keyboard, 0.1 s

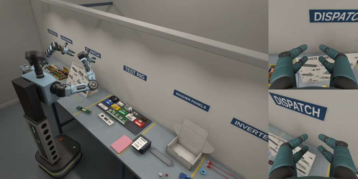R -416 800 1686, 23 57 79, 97 -3 -26, 27, tips 19 -21 131, 19 21 131, -19 21 131, -19 -21 131. L -676 799 1845, 58 58 58, 71 0 -70, 30, tips 19 23 131, 19 -23 131, -19 -23 131, -19 23 131. Base. Camera 1219, 3 57 82, 100 -5 0

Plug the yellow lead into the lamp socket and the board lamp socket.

R> a14 f3 w5 k1 q4 l4
